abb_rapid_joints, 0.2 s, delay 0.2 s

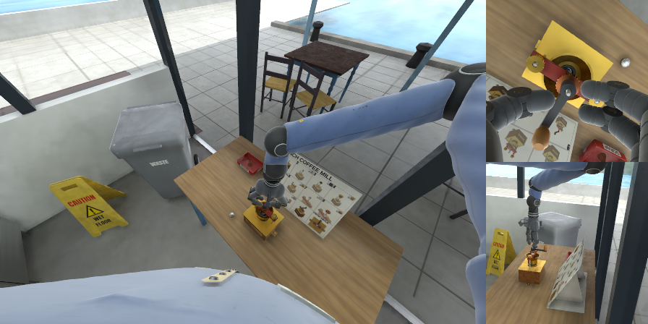R joints 92 16 -113 126 -70 -12 107, 492 22 219, 0 1 -100, -1 100 1, 27, tips 0 -25 158, 15 24 160, -15 24 160. Torso joints 877. Camera 131 18 927, 61 19 -77, 29 -96 0
MoveAbsJ [92.0,16.1,-113.3,126.4,-69.7,-12.1,107.2], vmax, fine, tool0;
g_MoveTo 26.6;
Set_thumb [0.0,-25.0,158.4];
Set_index [15.2,24.0,160.0];
Set_middle [-15.2,24.2,159.8];
Set_torso [876.6];

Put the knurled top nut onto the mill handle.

MoveAbsJ [94.4,7.7,-111.2,122.4,-69.5,-7.2,80.7], vmax, fine, tool0;
Set_thumb [0.0,-24.8,158.5];
Set_index [15.2,24.2,159.9];
Set_middle [-15.2,23.3,159.8];
Set_torso [886.3];
